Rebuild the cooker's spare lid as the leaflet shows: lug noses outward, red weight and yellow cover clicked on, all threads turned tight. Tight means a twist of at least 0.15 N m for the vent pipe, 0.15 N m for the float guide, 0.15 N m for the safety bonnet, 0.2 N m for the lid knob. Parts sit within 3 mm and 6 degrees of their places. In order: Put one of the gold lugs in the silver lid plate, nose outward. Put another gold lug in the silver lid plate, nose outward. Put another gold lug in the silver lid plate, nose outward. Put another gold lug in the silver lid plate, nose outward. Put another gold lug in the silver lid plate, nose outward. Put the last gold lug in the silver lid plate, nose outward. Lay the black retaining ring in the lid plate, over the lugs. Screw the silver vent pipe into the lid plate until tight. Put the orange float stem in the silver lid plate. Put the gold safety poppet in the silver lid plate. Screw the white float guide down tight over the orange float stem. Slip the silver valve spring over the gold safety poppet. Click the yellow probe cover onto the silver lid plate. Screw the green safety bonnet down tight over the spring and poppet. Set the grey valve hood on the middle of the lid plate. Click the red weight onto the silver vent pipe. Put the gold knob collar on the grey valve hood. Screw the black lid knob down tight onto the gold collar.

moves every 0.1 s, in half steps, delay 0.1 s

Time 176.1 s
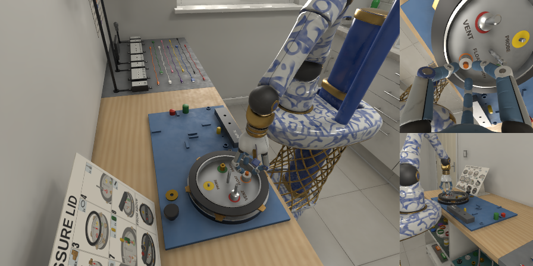C540 R542635376500600500422501562032t500476646i522509646m481515646e586517417

R484494564502496500500m498498500
R481500582500496500500
R477508591500496500500i500501500
R477514593500494500500
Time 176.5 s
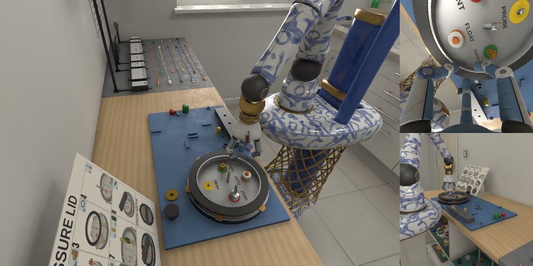C540 R538634391500600499420500560033t500476646i522512646m479513647e585513424

R480522586
R483528572502498500500
R486534554502498500500
R491536535502498500500
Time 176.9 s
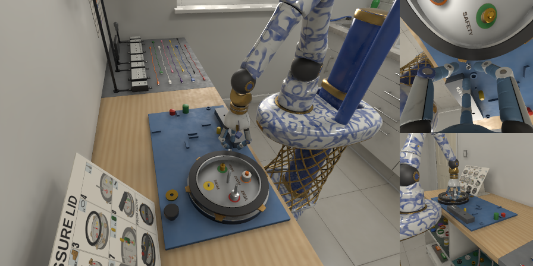C540 R534639408500600500418501558033t500476646i522512646m478513647e580511430

R494528519
R499514508
hold
hold
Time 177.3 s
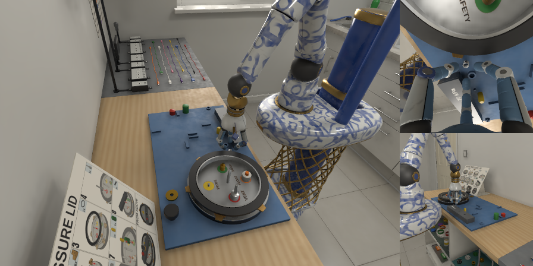C540 R533644412500600500418500557034t500476646i522512646m478513647e576514429

hold
Rt500503501i496498500m504497500
R500502500500498500500
R500506498500490500500t500504500i496498500m504497500
R501510496500484500500i497498499m503498499
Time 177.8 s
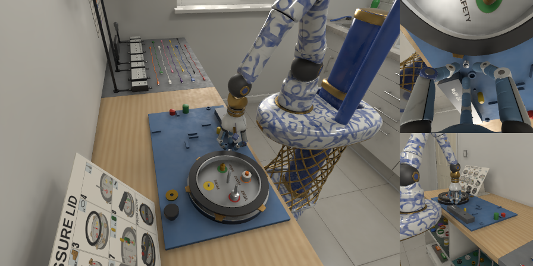C540 R534644412500600500417500556027t500478647i519511647m481511647e576514429

R501518496500488500500t500509496i489494495m511494495
R500524498t500502499i498499499m503499499
R500522500t500508497i491495496m510495496
R500518502t500497502i504502503m496503503
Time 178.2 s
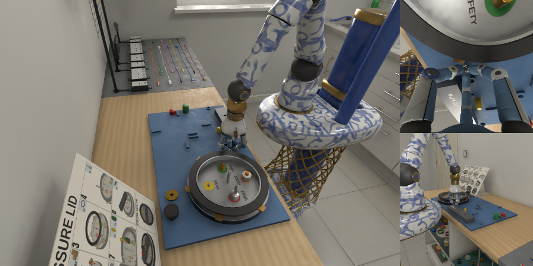C540 R534649411500600500414500550014t500484645i512507644m488507644e573516427

Rt500501500i498499499m502499499
R502504500
Rt500503499i495497498m504497498
R500500500i497498499m503498499
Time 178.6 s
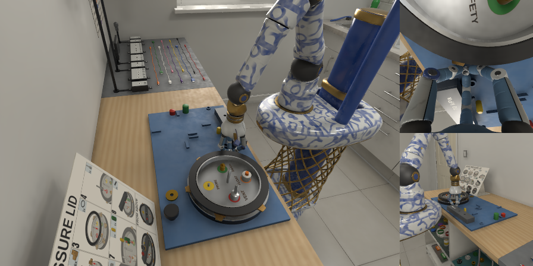C540 R534650411500600500414500550013t500484645i512507644m489507644e572517426

Ri498499500
hold
R500496500
R500480500i497498499m503498499
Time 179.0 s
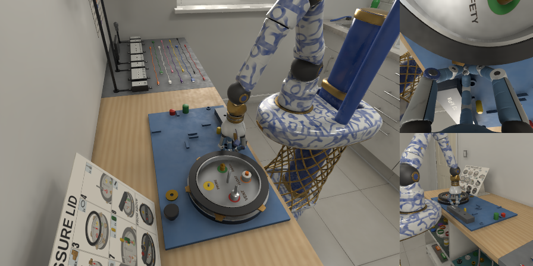C540 R534650411500600500414500550012t500485645i512507645m489506644e572517426

R500462498500498500500i496498498
R498452491
R493452480t500503499m504498498
R486458465500498500500
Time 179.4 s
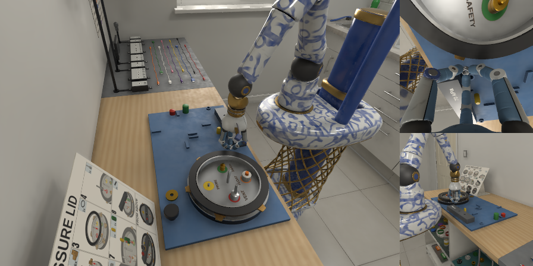C540 R533642410500600500413500550012t500484645i511507645m489506645e576513429

R480462445i497498499e515504483
R473472428500496500500
R469482417500496500500
R469492423500496500500
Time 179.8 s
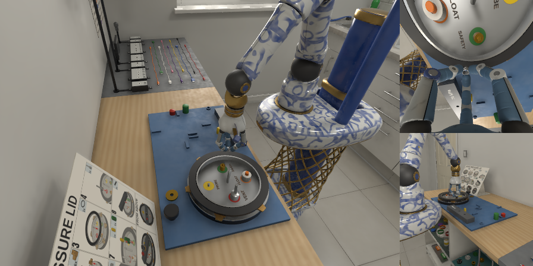C540 R528635397500600500412500547012t500485645i512507645m489506645e579514426

R475498436i496498498
R484500456
R491502474498498500500
R496502487
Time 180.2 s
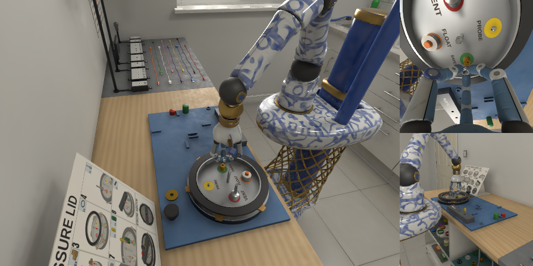C540 R524635385500600501411500546012t500485645i512507645m489506645e576519419

hold
hold
hold
R499504504
R499508506
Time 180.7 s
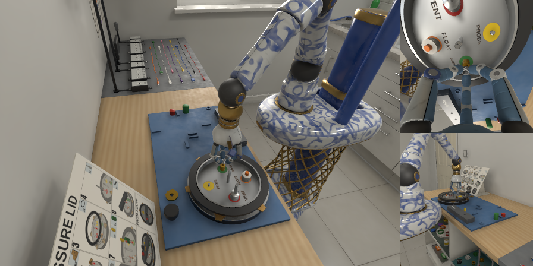C540 R523635384500600500411500546012t500485645i512507645m489506645e576520418

R499508504
R500508502
R500508502
R501508504
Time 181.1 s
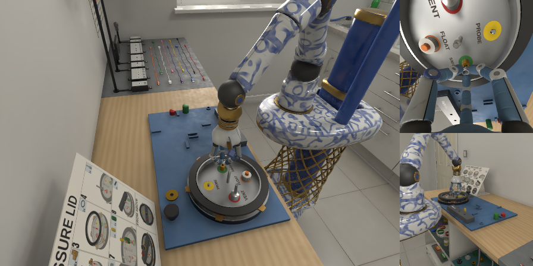C540 R523636385500600500411500546012t500485645i512507645m489506645e575520418

R500506500
R501506496
R501506496
R500506500
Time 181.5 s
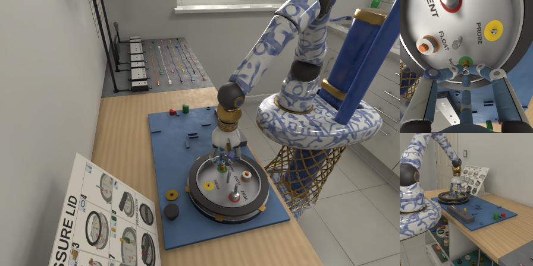C540 R523638385500600500411500546012t500485645i512507645m489506645e575521417

hold
R500500502
hold
hold
R500502500t500502499i497498498m503499499
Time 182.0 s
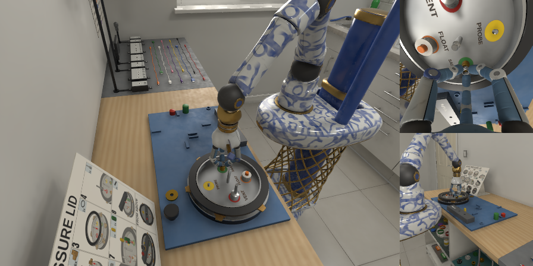C540 R523639385500600500411500546012t500485645i512507645m489506645e574521417

R500504500t500501500i499499500m501500500
Rt500499500i501500500m499500500
Rt500498500i501501500m499501500
R500498500i502501500m498501500
R500494500i501501500
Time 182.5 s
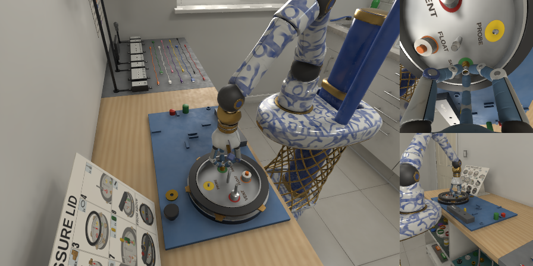C540 R523639385500600500411500546014t500483645i513507645m488507645e574521417

R500482500i502501500m498501500
R502472502t500499501i503502501m497501501
R500472510500502502500t500498501m497502501
R500476522500504500500
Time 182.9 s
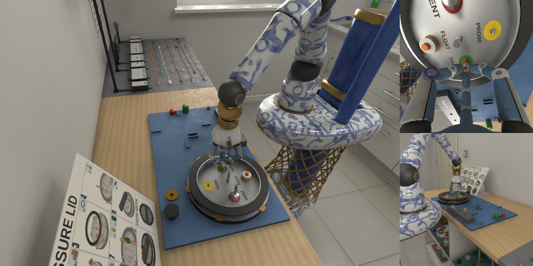C540 R523635385500600500411500546019t500482646i515508645m485508645e575520418

R500478543500506500500i502501501m498501501
R500482565500510500500
R502490588500514500500t500499500
R501496604500516498500
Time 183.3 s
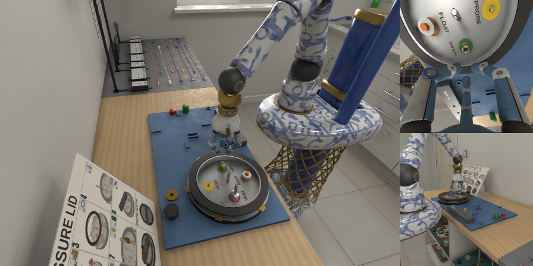C540 R523631394500600499413500550022t500481646i517510646m483510646e578515425

R499502614502518498500
R499508616502518500500
R501514614502518500500
R502522608502516500500
